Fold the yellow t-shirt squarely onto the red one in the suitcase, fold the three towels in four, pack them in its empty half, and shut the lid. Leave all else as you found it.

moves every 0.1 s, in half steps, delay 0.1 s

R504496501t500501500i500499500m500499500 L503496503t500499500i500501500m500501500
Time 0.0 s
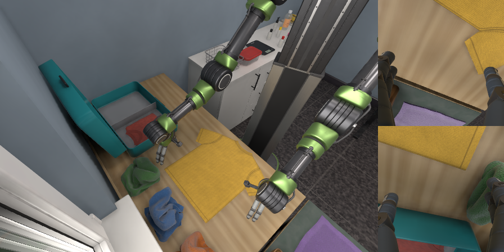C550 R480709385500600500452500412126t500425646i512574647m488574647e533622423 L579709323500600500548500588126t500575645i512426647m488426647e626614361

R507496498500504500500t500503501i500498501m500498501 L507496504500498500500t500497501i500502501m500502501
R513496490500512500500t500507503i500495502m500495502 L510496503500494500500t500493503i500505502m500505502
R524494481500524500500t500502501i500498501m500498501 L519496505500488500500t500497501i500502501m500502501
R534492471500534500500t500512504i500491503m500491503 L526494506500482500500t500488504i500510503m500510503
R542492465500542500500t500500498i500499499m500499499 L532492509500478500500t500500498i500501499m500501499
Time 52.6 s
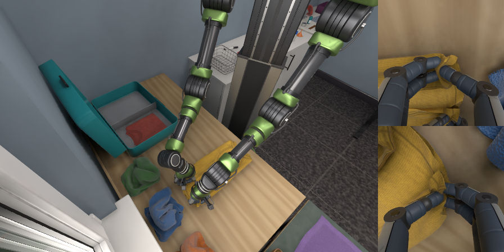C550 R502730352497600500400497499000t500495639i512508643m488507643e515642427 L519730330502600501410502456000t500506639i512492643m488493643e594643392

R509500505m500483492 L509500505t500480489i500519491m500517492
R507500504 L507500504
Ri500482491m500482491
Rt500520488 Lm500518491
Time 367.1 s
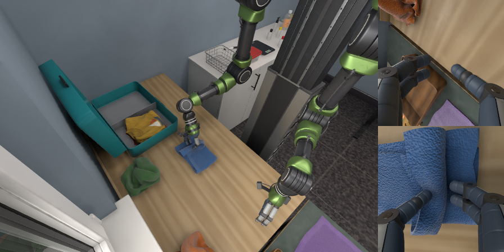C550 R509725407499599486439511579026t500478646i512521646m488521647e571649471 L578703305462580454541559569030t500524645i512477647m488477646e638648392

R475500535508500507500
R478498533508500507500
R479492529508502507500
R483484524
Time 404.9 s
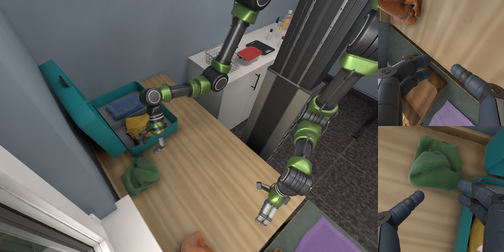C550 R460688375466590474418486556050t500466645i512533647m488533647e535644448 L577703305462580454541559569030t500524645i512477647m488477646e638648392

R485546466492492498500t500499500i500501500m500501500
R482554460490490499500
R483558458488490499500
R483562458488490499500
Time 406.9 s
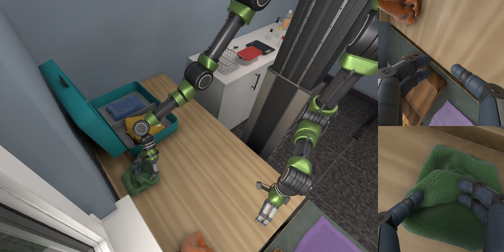C550 R452720358473586456411495546052t500465645i512534647m488534647e515630433 L577703305462580454541559569030t500524645i512477647m488477646e638648392

R503512503
R503510503
R503506503
hold
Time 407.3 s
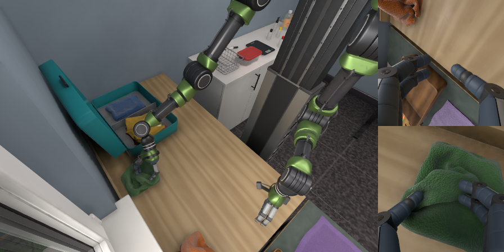C550 R453722358473586456411495546051t500465645i512534647m488534647e514629433 L577703305462580454541559569030t500524645i512477647m488477646e638648392

hold
R504502501
R504504501t500509499i500493499m500493499
R504506501t500521494i500484496m500483496
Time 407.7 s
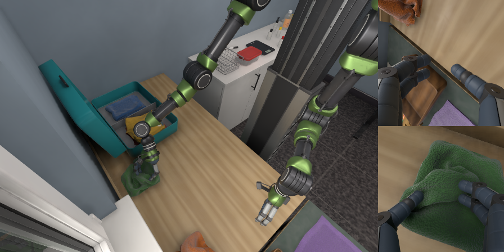C550 R453723358473586456411495546051t500465645i512534646m488533647e513629432 L577703305462580454541559569030t500524645i512477647m488477646e638648392

R503506503t500533488i500474493m500474493
R503506503t500532486i500474492m500472491
Rt500520492i500482495m500480494
R501502502t500508499i500490498m500488497
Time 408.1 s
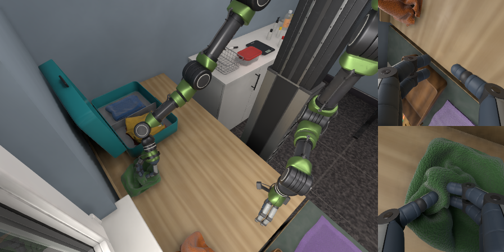C550 R453724358473586456411495546007t500491638i512514642m488516643e513628432 L577703305462580454541559569030t500524645i512477647m488477646e638648392

Rt500502502i500495500m500493499
Rt500498503i500499501m500497500
Rt500497503i500500501m500497500
Rt500496503i500502502m500500501
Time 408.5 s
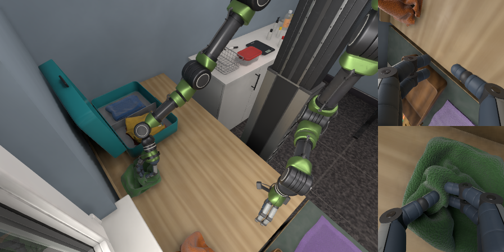C550 R453724358473586456411495546010t500488642i512514644m488516644e512628432 L577703305462580454541559569030t500524645i512477647m488477646e638648392

R504500501t500491503i500506502m500504502
Rt500489503i500509502m500508502
Rt500490502i500508501
Rt500491502m500508502
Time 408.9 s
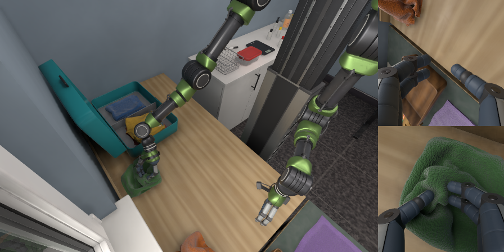C550 R453724358473586456411495546025t500479645i512521646m488520646e512628432 L577703305462580454541559569030t500524645i512477647m488477646e638648392

Rm500507501
R501498502t500495501
Rt500499500m500502500
Rt500508498i500494499m500493499
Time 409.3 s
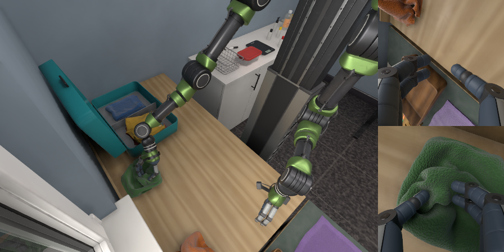C550 R453724358473586456411495546033t500474646i512523646m488524646e512628432 L577703305462580454541559569030t500524645i512477647m488477646e638648392

R503498503t500518493i500487496m500486496
Rt500526489i500481493m500479493
Rt500520491i500484494
Rt500509497i500493498m500490497
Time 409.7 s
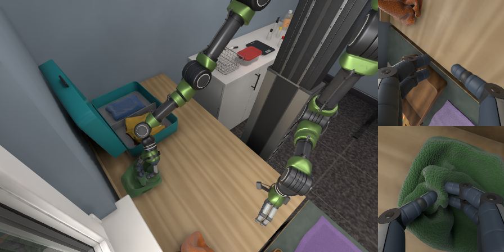C550 R453724358473586456411495546008t500489641i512512643m488515644e513629432 L577703305462580454541559569030t500524645i512477647m488477646e638648392

Rt500503500i500497500m500494499
hold
Rt500503500i500497500
Rt500511496i500491497m500487496
Rt500517492i500486494m500483493
Rt500523487i500481491m500477490
R504498501t500524486i500480490m500476489
Ri500481491
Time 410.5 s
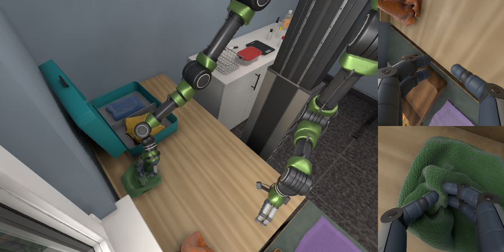C550 R453724358473586456411495546005t500490641i512511644m488514645e513629432 L577703305462580454541559569030t500524645i512477647m488477646e638648392

Rt500523487i500481491
hold
hold
R501498502
Rm500477489
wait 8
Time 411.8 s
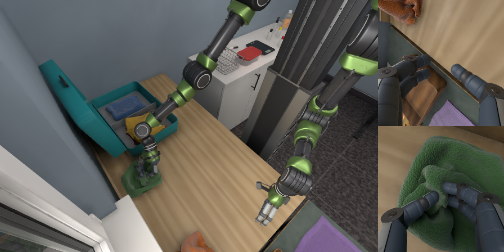C550 R453724358473586456411495546005t500490641i512511644m488514645e513629432 L577703305462580454541559569030t500524645i512477647m488477646e638648392

R504498501
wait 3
R508482502
R512466501
R518448501501500502500
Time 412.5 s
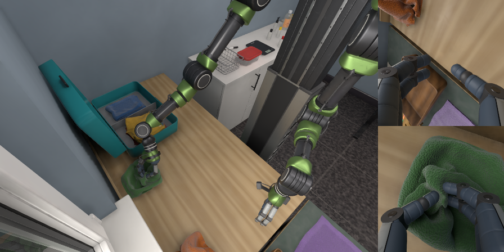C550 R454723358473586456411495546005t500490641i512511644m488514645e516631434 L577703305462580454541559569030t500524645i512477647m488477646e638648392

R525436501501500504500
R530428502500500508500
R539424503499500510500
R543424504499498510500i500481491
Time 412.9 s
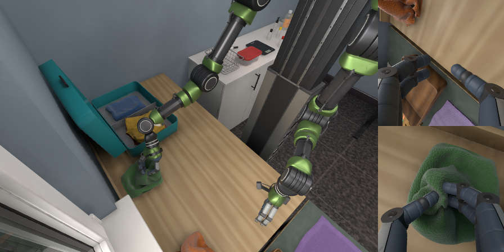C550 R457714358470585457411493546005t500490641i512510644m488513645e527639440 L577703305462580454541559569030t500524645i512477647m488477646e638648392

R547426503497498510500
R549426504497496510500
R549428504497496512500m500477489
R546430505499496512500
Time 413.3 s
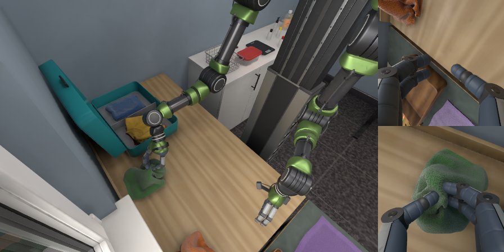C550 R465702359466583455411488545004t500491641i512510644m488513645e536644445 L577703305462580454541559569030t500524645i512477647m488477646e638648392

R545434504499496512500
R541440503
R536450504500498506500
R524466503499498504500
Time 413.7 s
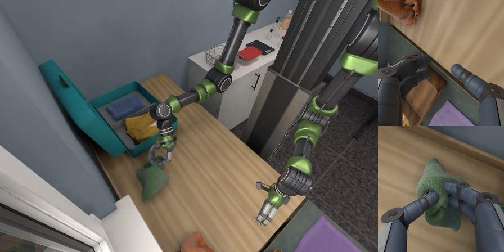C550 R471692359462581454411483543004t500491641i512510644m488513645e543646449 L577703305462580454541559569030t500524645i512477647m488477646e638648392

R515480500
hold
Rm500477489
hold
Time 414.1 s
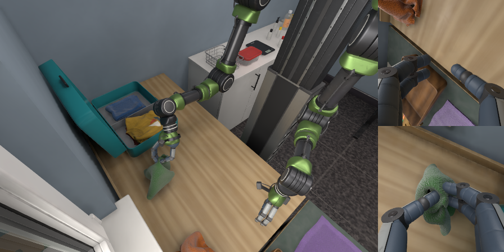C550 R473688359462580454411482543004t500491641i512510644m488513645e544647450 L577703305462580454541559569030t500524645i512477647m488477646e638648392

hold
hold
R501492502e500492500 L501492502e500492500
R501478502e500478500 L501476502e500478500
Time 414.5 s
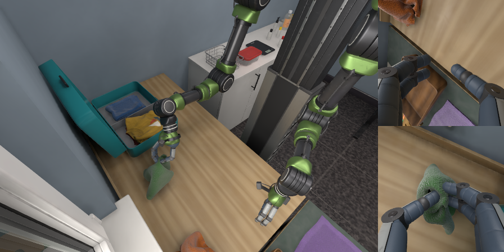C550 R473688359462580454411482543004t500491641i512510644m488513645e544646450 L577703305462580454541559569030t500524645i512477647m488477646e638648392

R501458502e500460500 L502458501e499462498
R501440502e498448499 L502440501e499450498
R501430502e499444498 L502430501e499444498
R501432502e499442498 L501434502e499444498
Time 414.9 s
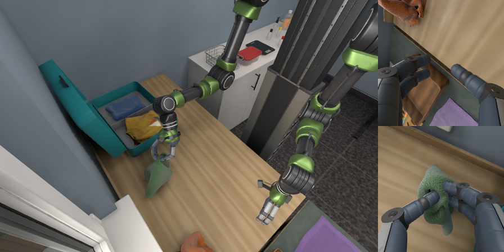C550 R473682359462580454411482543004t500491641i512510644m488513645e544640450 L577696305462580454541559569030t500524645i512477647m488477646e638641392

R500436500e499442498 L501438502e499444498
R500442500e499442498 L501444502e499444498
R500444500e498442499 L502444501e499444498
R501446502e500444500 L502446501e499444498
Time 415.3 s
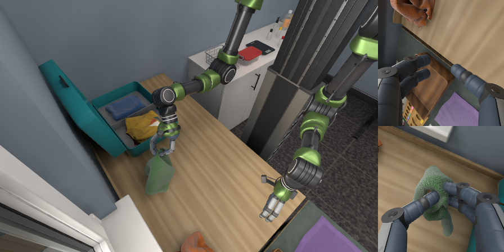C550 R473672359462580454411482543004t500491641i512510644m488513645e544631450 L577686305462580454541559569030t500524645i512477647m488477646e638633392

R501456502e500444500 L502456501e501444498
R501472502 L501472502
hold
hold
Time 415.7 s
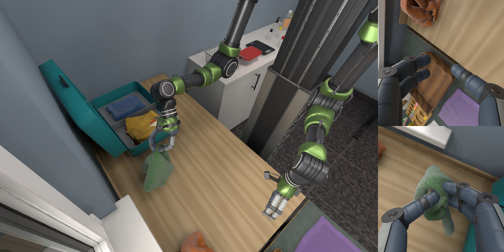C550 R473666359462580454411482543004t500491641i512510644m488513645e544624450 L578680305462580454541559569030t500524645i512477647m488477646e638625392

hold
hold
R513480504499500504500
R525464507497498510500
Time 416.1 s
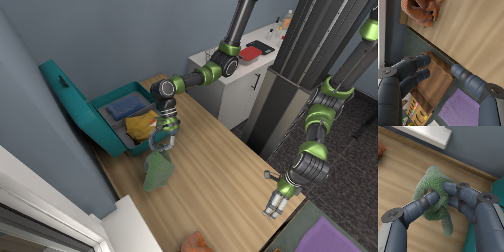C550 R473666359462580454411482543004t500491641i512510644m488513645e544624450 L577680305462580454541559569030t500524645i512477647m488477646e638625392

R540444512496498515500
R548432514494496521500
R554424515493496523500
R556418516493496525500i500480490
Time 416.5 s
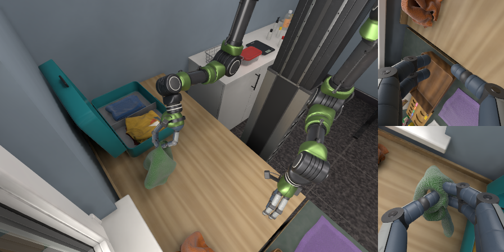C550 R479657360456575452413476542004t500491641i512510644m488513645e551626455 L577680305462580454541559569030t500524645i512477647m488477646e638625392

R556414516493496525500t500522487m500477489
R556412516492496527500
R554412515492496529500
R554412515494496529500t500522487
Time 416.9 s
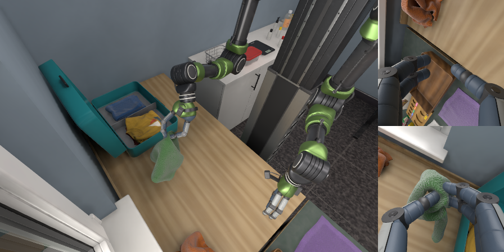C550 R487644363447567448416465541003t500491641i512510644m488513645e558627461 L577680305462580454541559569030t500524645i512477647m488477646e638625392

R549414516494496529500
R546418515494496529500
R540426513493496525500
R534436512494498521500
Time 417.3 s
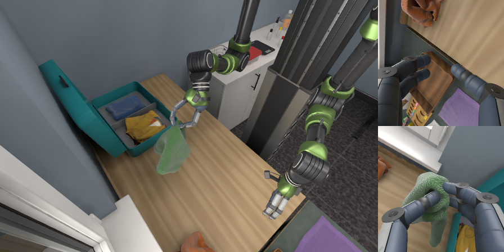C550 R495631365438556445421454541002t500492641i512510644m488513645e563627467 L578680305462580454541559569030t500524645i512477647m488477646e638625392

R524456509496498513500
hold
Rm500477489
hold
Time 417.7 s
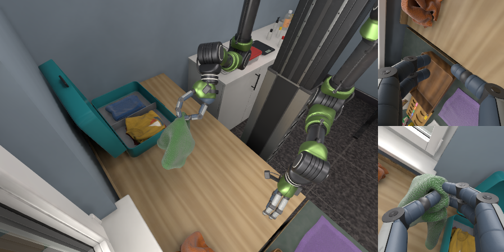C550 R498624366435550443425449541002t500492640i512510644m488513645e564627469 L577680305462580454541559569030t500524645i512477647m488477646e638626392

hold
hold
hold
hold
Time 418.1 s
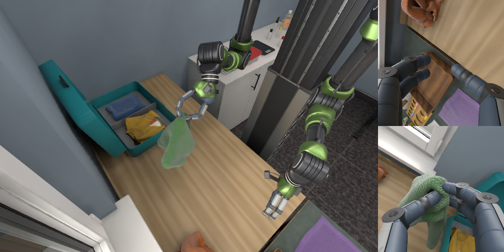C550 R498624366435550443425449541002t500492640i512510644m488512645e564627469 L577680305462580454541559569030t500524645i512477647m488477646e638625392

hold
R502498501
hold
hold
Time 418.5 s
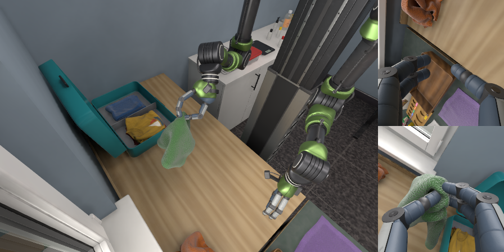C550 R498624366435550443425449541002t500492640i512510644m488512645e564627469 L577680305462580454541559569030t500524645i512477647m488477646e638625392

hold
hold
hold
hold
